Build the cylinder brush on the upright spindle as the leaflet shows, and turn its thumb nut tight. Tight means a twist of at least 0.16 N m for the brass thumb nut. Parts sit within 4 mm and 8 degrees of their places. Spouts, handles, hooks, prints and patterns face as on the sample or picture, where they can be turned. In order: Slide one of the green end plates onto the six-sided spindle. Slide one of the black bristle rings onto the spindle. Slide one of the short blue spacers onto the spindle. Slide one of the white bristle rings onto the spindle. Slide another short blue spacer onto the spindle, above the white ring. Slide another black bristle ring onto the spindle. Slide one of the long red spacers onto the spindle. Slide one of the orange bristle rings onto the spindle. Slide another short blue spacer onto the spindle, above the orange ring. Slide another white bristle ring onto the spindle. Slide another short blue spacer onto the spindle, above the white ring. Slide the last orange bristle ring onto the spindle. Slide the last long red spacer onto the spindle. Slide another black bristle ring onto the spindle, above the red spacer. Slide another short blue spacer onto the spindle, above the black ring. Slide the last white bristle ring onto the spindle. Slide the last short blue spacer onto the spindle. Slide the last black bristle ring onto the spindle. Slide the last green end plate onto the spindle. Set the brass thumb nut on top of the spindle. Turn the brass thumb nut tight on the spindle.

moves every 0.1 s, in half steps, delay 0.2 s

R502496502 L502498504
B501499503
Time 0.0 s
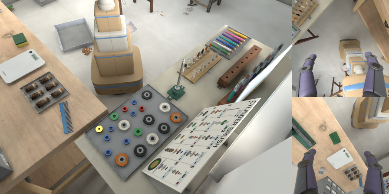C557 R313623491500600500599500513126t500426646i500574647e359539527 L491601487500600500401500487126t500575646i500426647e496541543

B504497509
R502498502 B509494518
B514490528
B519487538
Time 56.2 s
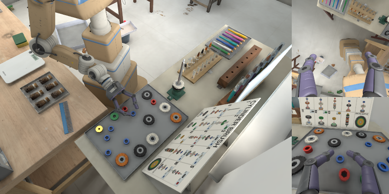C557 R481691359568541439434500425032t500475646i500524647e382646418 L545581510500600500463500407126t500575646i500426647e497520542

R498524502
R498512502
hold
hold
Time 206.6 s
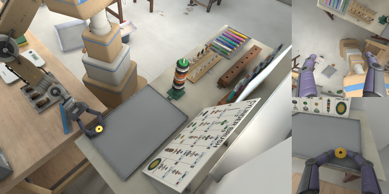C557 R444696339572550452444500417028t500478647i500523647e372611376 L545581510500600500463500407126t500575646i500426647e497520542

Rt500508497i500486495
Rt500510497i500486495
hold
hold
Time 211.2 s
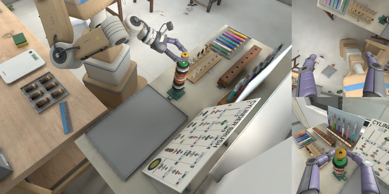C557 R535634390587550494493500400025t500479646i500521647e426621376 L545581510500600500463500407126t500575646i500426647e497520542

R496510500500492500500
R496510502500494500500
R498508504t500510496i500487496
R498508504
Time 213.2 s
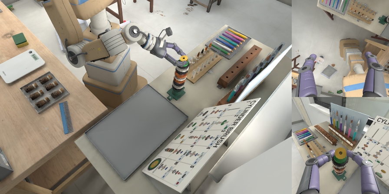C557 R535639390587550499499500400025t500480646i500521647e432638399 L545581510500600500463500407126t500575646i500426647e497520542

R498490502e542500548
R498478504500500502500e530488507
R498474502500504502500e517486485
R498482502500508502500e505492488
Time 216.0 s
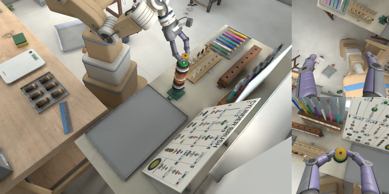C557 R536635391552579469449500414025t500480646i500521647e458629419 L545581510500600500463500407126t500575646i500426647e497520542

hold
hold
hold
R496498502
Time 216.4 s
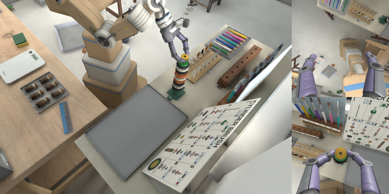C557 R536636391555577468449501414025t500480646i500521647e456631418 L545581510500600500463500407126t500575646i500426647e497520542

R496502500
R496506500
R498508502
R498508502
R498506502
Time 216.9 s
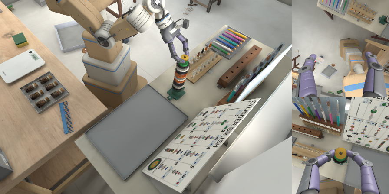C557 R535637391555577468449500414025t500480646i500521647e455631417 L545581510500600500463500407126t500575646i500426647e497520542

hold
hold
hold
Rt500507498i500489496
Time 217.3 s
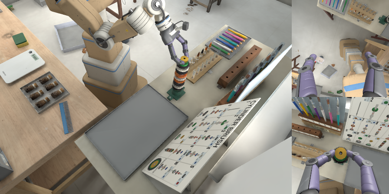C557 R536639391555577468449500414026t500478646i500521647e454632416 L545581510500600500463500407126t500575646i500426647e497520542

Rt500502499i500496499
Rt500499500i500501500
Rt500497500i500503500
Rt500496500i500505500
Rt500494500i500506500
Rt500496500i500504500
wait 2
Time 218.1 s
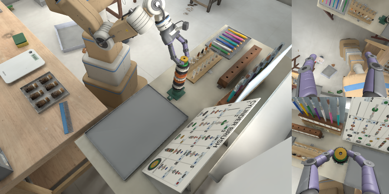C557 R536639391555577468449501414037t500473646i500527647e454632416 L545581510500600500463500407126t500575646i500426647e497520542

hold
hold
hold
R496498500
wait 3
R498492502e495496488 L496494502e502498496
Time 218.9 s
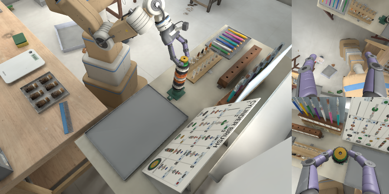C557 R535639391555577468449501414039t500472646i500528647e454632416 L545581510500600500463500407126t500575646i500426647e497520542

R498480502e485488479 L496482502e502484496
R498462502e481474475 L496464502e502470494
R496448502e485460475 L496450502e501462488
R496442502e491454480 L496442502e501462484
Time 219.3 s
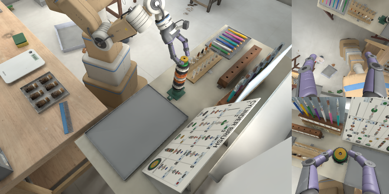C557 R536635391555577468449500414039t500472646i500528647e452630414 L545577510500600500463500407126t500575646i500426647e497516542

R498444500e493452482 L496446502e503462488
R498448500e495450480 L498450502e504460492
R498458502e491454480 L498460502e504458496
R498474502e491464482 L498476502e508468500
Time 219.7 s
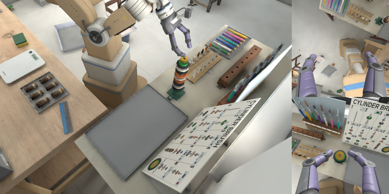C557 R535624390555577468449501414039t500472646i500528647e450620411 L545566510500600500463500407126t500575646i500426647e496507540

hold
hold
hold
hold
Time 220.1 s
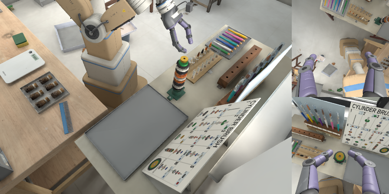C557 R535621390555577468449500414039t500472646i500528647e448616408 L545563510500600500463500407126t500575646i500426647e497502541

hold
R498496500490488508500i500499500
R500498498477472517500
R502500496467454530500
R502500494458440538500
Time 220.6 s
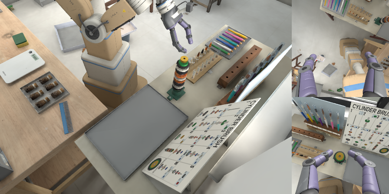C557 R535621390554578467454495411039t500472646i500527647e449615408 L545563510500600500463500407126t500575646i500426647e497502541

R502500492456430544500
R502500492456426546500
R500500494460424546500
R500502494462420546500
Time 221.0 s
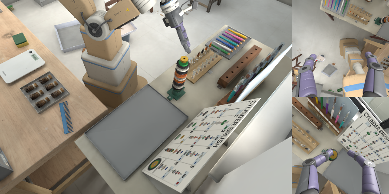C557 R536622389546582466502461408038t500472646i500527647e454611410 L545563510500600500463500407126t500575646i500426647e497502541

R500502494464416546500
R500500494466414546500
R500500496468414547500
R500500498472414543500
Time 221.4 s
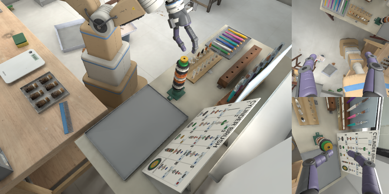C557 R537623387537587468563450440038t500472646i500527647e459607412 L545563510500600500463500407126t500575646i500426647e497502541

R500500498476412543500
R498500498478412541500
R498500500480410539500
R498502500482408537500
